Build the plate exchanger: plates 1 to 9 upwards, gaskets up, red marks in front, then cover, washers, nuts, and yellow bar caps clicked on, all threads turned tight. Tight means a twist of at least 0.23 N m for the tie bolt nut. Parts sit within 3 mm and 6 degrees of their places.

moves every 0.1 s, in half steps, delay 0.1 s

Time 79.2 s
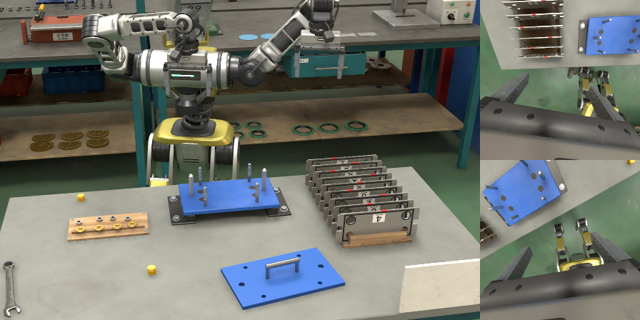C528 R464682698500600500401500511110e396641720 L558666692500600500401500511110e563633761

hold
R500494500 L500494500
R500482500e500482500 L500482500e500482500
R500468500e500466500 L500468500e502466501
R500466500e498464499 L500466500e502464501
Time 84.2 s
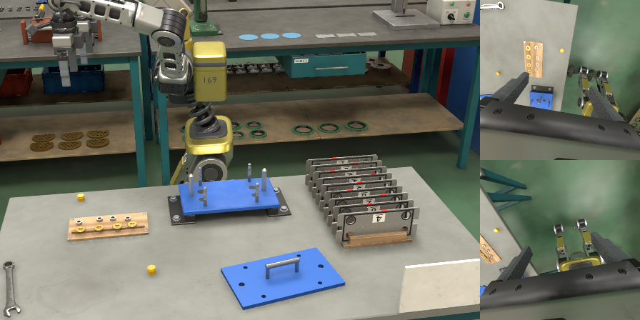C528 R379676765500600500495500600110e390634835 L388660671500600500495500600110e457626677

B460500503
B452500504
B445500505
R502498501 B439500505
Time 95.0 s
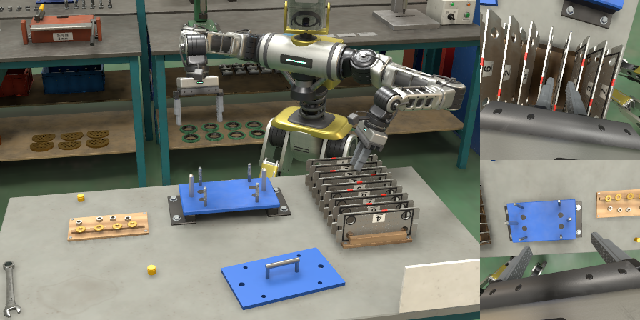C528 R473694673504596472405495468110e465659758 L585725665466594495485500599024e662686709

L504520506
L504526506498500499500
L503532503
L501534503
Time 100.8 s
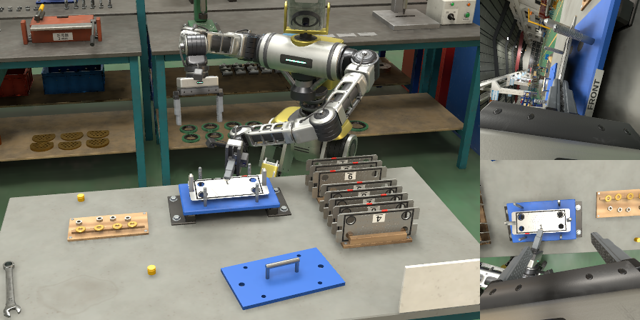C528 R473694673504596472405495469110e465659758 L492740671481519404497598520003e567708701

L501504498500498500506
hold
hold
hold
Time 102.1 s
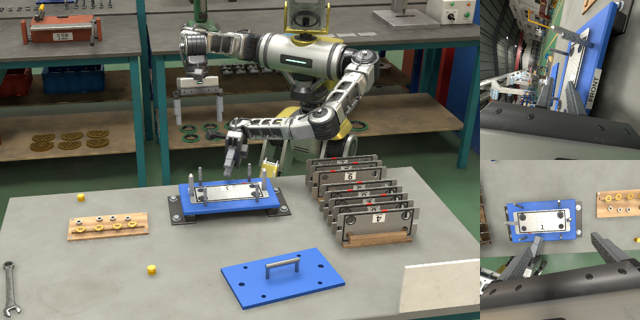C528 R473694673504596472405495468110e465659758 L493731678481520404497598521024e567704699

L549440487516500503500e547460459
L568462472524500504500
L582482462532500504500
L591494454536500506500
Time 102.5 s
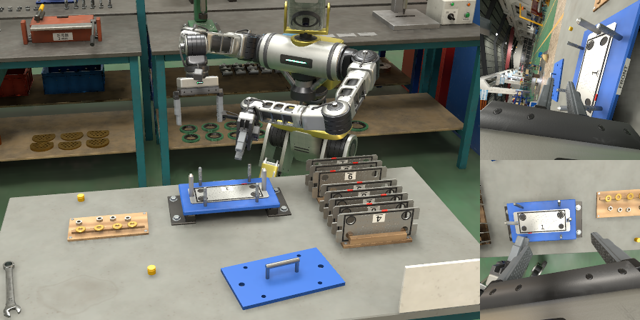C528 R473694673504596472405495468110e465659758 L505720675480532408495594534024e582698690

L595498456538500506500
L595500456538500506500
L595498456538498506500e623484491
L595498454539498504500
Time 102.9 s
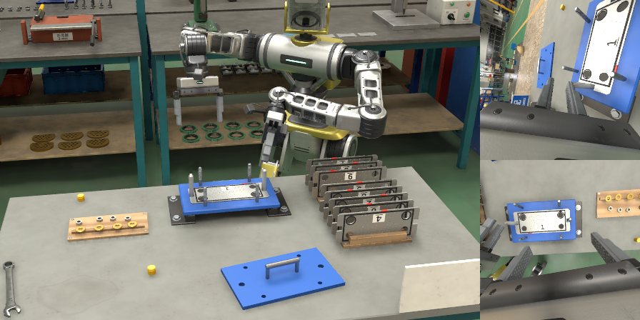C528 R473694673504596472405495468110e465659758 L525720665478556420491580559024e609697686

L595498456539500504500
L597502456538500506500
L596506458538500506500
L596510458538500506500
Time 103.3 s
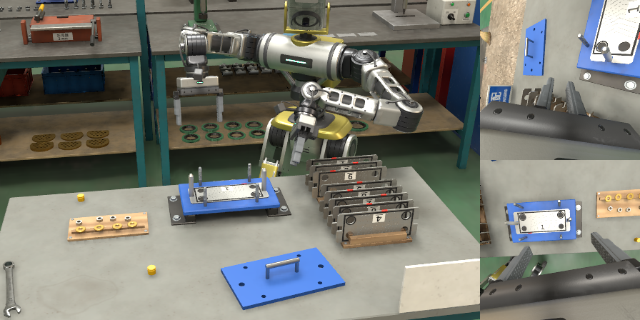C528 R473694673504596472405495468110e465659758 L543719657475573436488563577024e627694688

L594512458539500504500
L594514458539500504500
L595516460540500507500
L595516460540500507500
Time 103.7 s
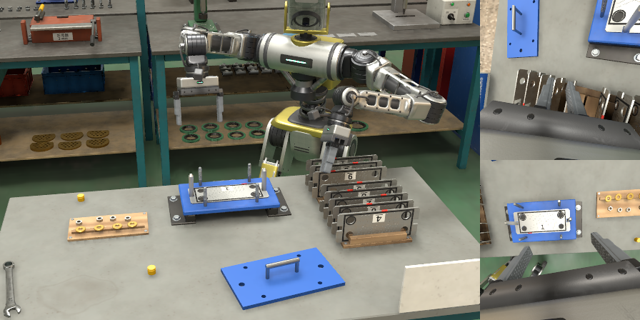C528 R473694673504596472405495468110e465659758 L563722648472587459486539591024e644691696

L593514461538500506500
L583512465534500505500
L571512471528500503500
L549508478520500503500
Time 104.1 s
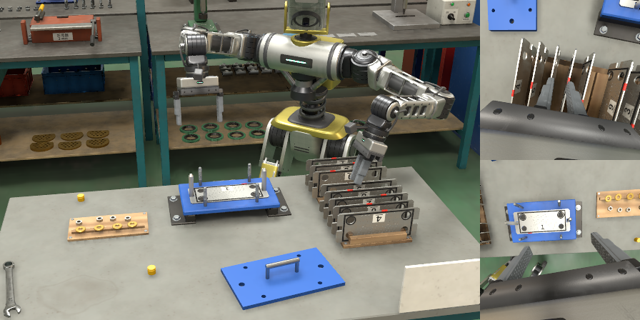C528 R473694673504596472405495468110e465659758 L583725640467593484484511598024e650689699

L532504485513500500500e494490494
L515502492506500500500e497492497
hold
hold
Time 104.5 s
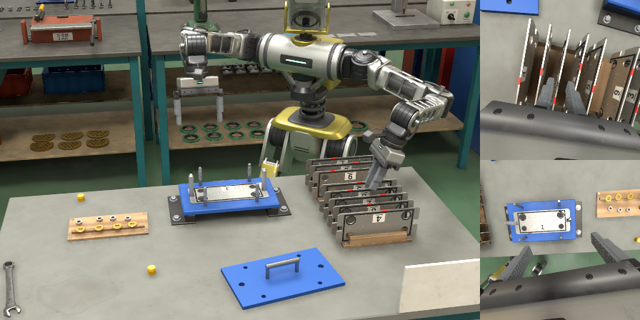C528 R473694673504596472405495468110e465659758 L591726636466594495484500599024e649688698

hold
L500510500
L500520500
L500534500
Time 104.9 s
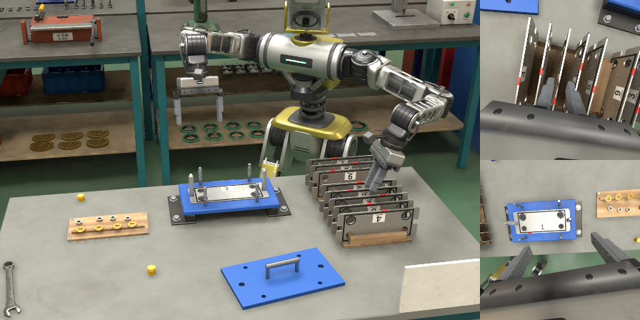C528 R473694673504596472405495468110e465659758 L591727636466594495484500599024e649689698

L500540500
L500538500
L500528500
L500514500
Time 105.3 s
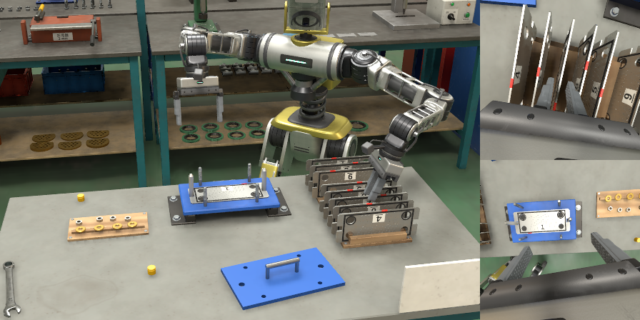C528 R473694673504596472405495468110e465659758 L591735636466594495484500599024e649691699

hold
hold
L500500500500500500476
hold
hold
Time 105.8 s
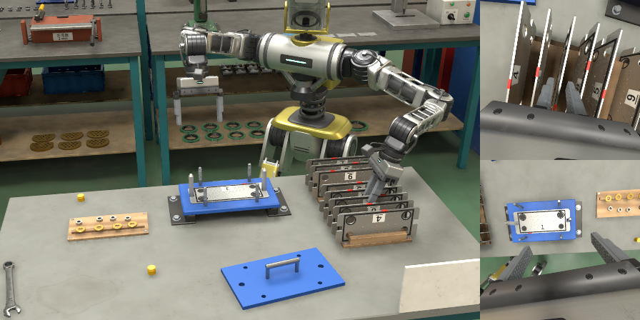C528 R473694673504596472405495468110e465659758 L591736636466594495484500599015e650691699

hold
L499498502
L500494500
L500486500
L500468500
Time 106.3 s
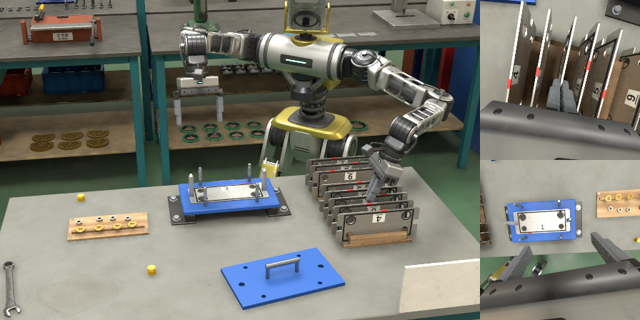C528 R473694673504596472405495468110e465659758 L591736636466594495484500599003e650691699

L500450500
L500426500
L496412501498500499500
L485414506494500498500
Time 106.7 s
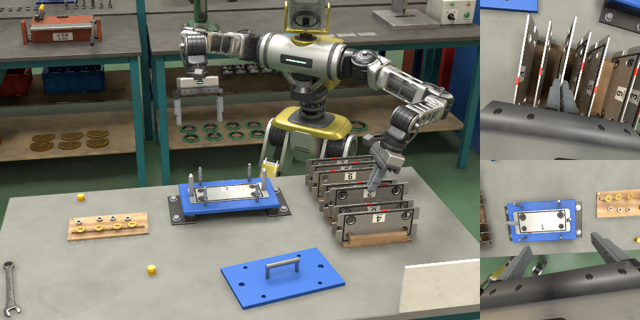C528 R473694673504596472405495468110e465659758 L591726636466594495484500599003e649689698

L472428509488500498500
L450450517480500497500
L432470522474500496500
L419484528468500496500e493498496
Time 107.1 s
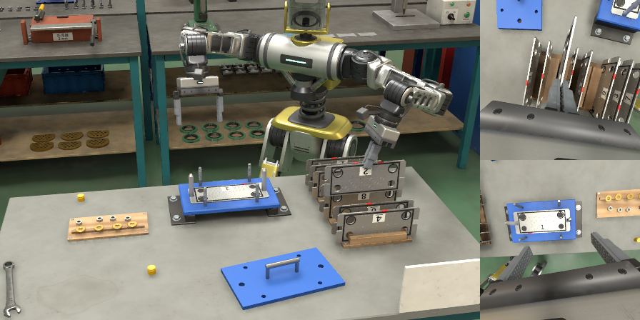C528 R473694673504596472405495468110e465659758 L585710638468594486484509598003e647685696

L412492530465500497500e486498491
L410496531463502496500
L408496530464502494500
L408496530464500494500
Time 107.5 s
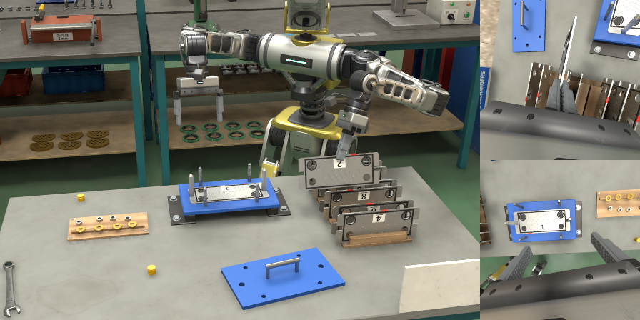C528 R473695673504596473405495469110e465659758 L567708644471588463485534593003e643686694

L410496531464500494500
L410502531464502494500
L409510533464502494500
L409518533463500496500
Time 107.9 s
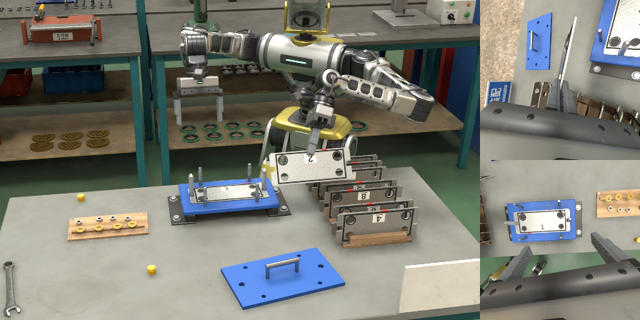C528 R473694673504596472405495468110e465659758 L545708652475575438488561578003e625688687

L409524533463500496500e406516485
L410526531464500494500e399516492
L410524531464500494500e395516499
L411526534464500494500
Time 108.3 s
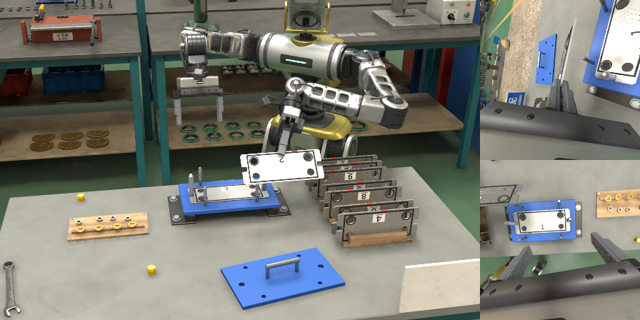C528 R473694673504596472405495468110e465659758 L525714658478557421491580560003e604692685

L410526535462500494500
L410526535464502494500
L410524535463502496500
L420522532468500496500e405514540
